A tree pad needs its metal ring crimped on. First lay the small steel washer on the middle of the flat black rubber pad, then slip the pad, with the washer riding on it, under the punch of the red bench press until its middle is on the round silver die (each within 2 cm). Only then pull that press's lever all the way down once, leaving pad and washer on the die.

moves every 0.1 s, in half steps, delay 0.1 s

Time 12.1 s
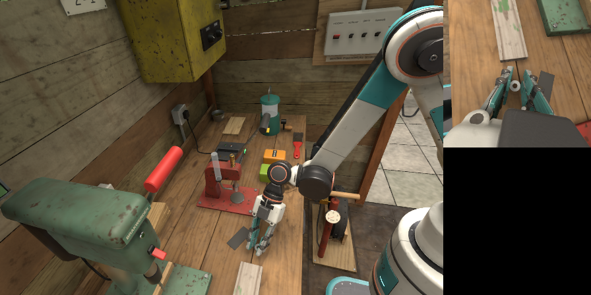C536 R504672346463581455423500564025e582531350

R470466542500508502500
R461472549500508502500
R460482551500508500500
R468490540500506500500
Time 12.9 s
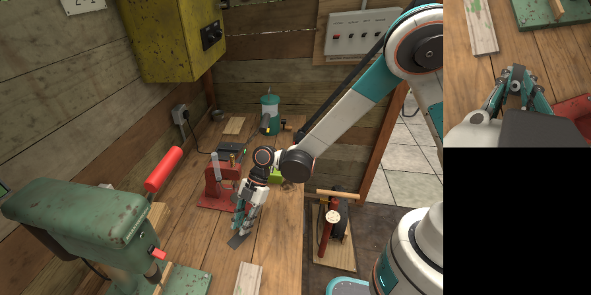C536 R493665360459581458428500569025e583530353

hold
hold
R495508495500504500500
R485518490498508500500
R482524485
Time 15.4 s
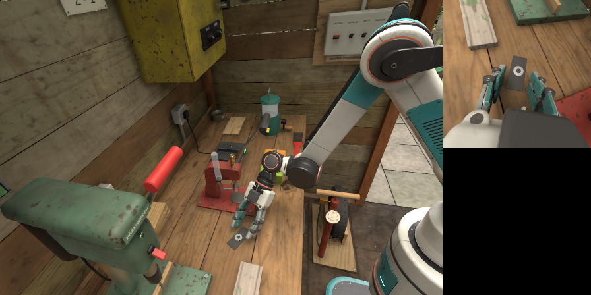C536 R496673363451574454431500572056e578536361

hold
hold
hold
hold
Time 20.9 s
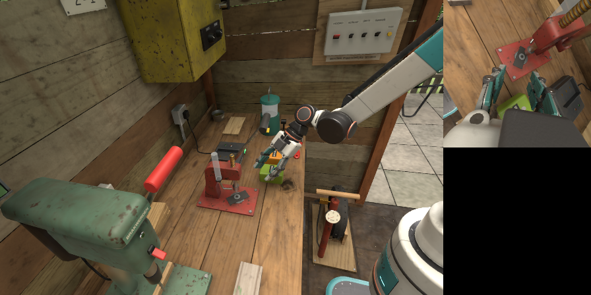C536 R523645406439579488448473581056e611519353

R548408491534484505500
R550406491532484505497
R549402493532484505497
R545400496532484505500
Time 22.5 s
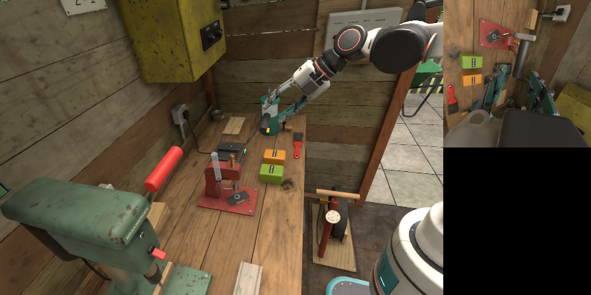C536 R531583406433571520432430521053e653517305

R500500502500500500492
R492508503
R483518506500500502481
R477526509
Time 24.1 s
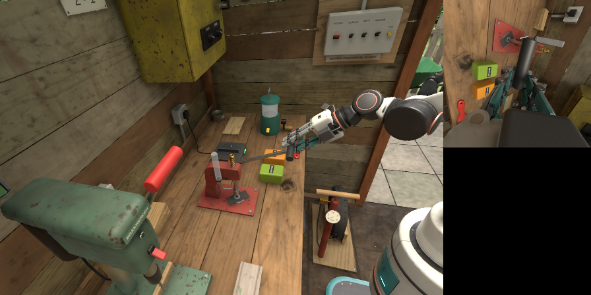C536 R544620402424560524442420518027e647516308

R517558496502500502500
R510546497
R508538497
R506530499
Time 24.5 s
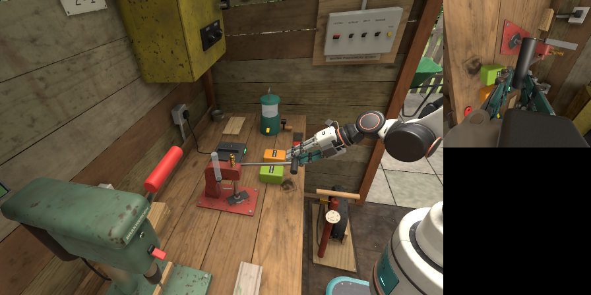C536 R547632401422558525445418517027e637513321

R506526499
R504532499
R504536499
R502540498
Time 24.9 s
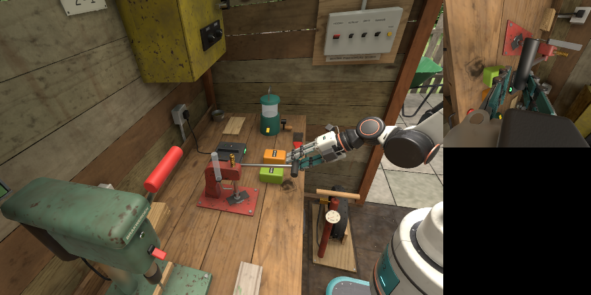C536 R547636401421557525446418517034e632513329

R502540498
R504532499
hold
hold
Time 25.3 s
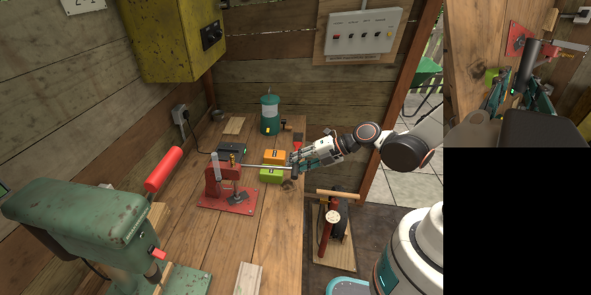C536 R546640402422558525445418518033e628514336

hold
hold
hold
R515512496
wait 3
R515494496
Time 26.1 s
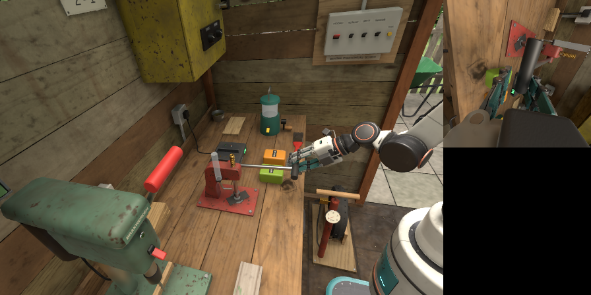C536 R546640402422558524445419518033e627514336

R513474496
R510444497
R506418499
R496404501500498498500
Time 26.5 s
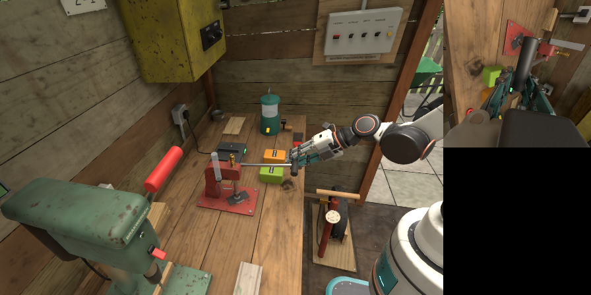C536 R546632402424560524443420518026e634513325

R483400504499498494500
R466402509497500493500
R458408512497500493500
R449412515499500494500
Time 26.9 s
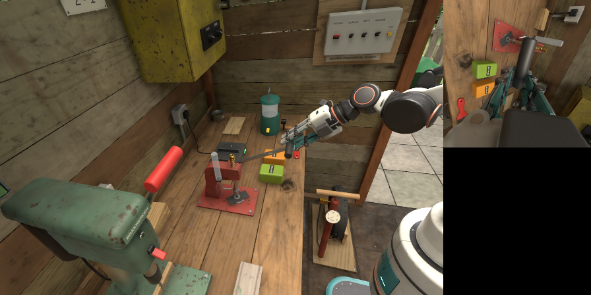C536 R541612403427564523439423519026e648516306

R447418517499500494503
R449432515499500496500
R458446512499500496515
R466460509498500498500
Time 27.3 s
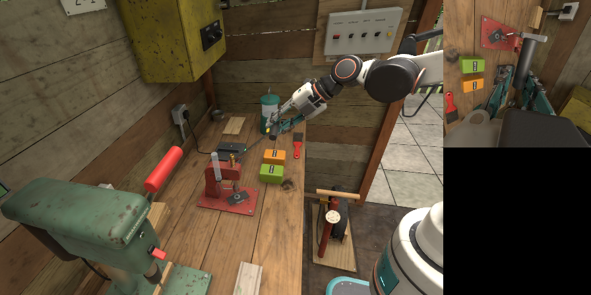C536 R529597407431569522434427520033e650516308

R475468509498500498516
R487474504
R502478500500500500518
R519472493
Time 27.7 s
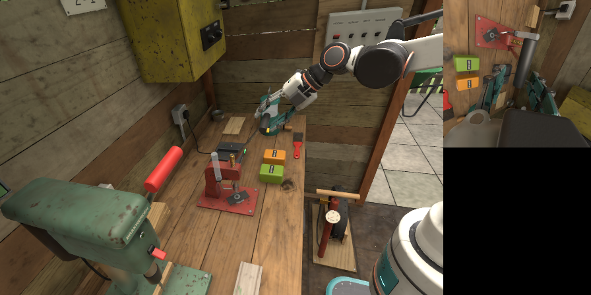C536 R524591408432571521433429521059e648515312

R534462489500500502517
R555456482
R572454478500500500508
R582458475
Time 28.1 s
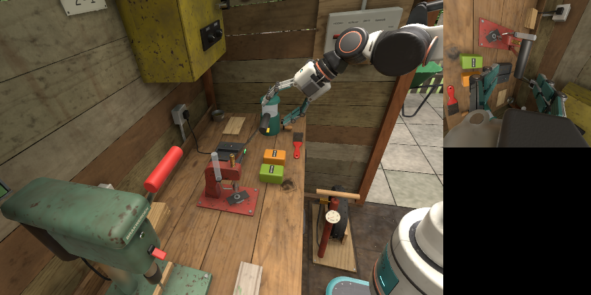C536 R534583405432570521433429521086e653518304

R582464475
R566474479
R544484486
R523492495
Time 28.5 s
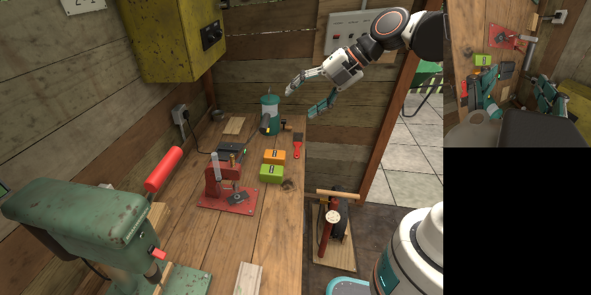C536 R549576400432570521433429521088e660524289

R508496499500500500503
hold
hold
hold
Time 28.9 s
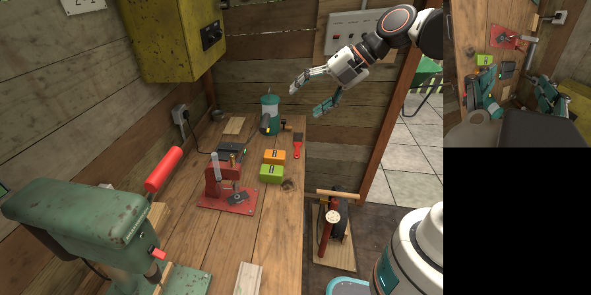C536 R551575400432570521433429521091e660525286

hold
hold
hold
hold
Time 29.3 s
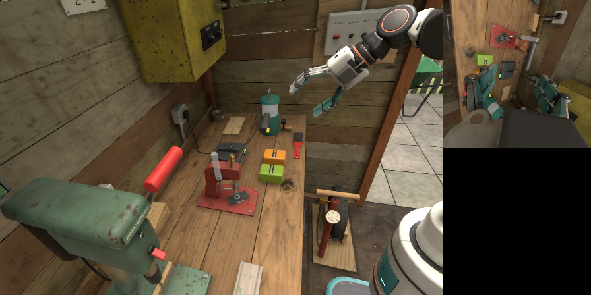C536 R551575400432570521433429521091e660525286

hold
hold
hold
hold
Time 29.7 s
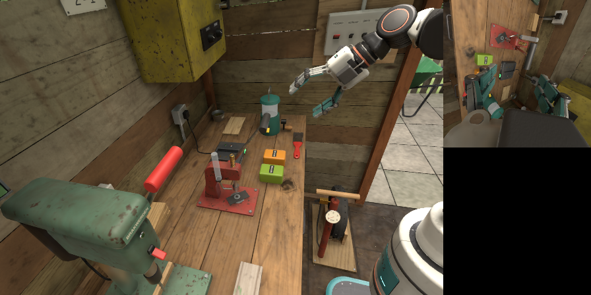C536 R551575400432570521433429521091e660525286

done
